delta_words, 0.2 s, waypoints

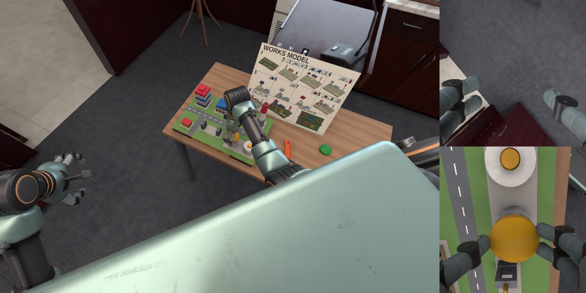R 60 737 440, 1 100 1, -47 2 -88, 46, tips 0 -32 145, 12 31 146, -12 32 146. L -388 525 180, -18 89 42, 19 45 -87, 66, tips 0 42 145, 12 -41 147, -12 -41 147. Base. Camera 830, 0 89 46, 100 0 0

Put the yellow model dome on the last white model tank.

R right 1 down 8 close 15t500513497i500489498m500490498 L right 0 open 1t500501500i500499500m500500500
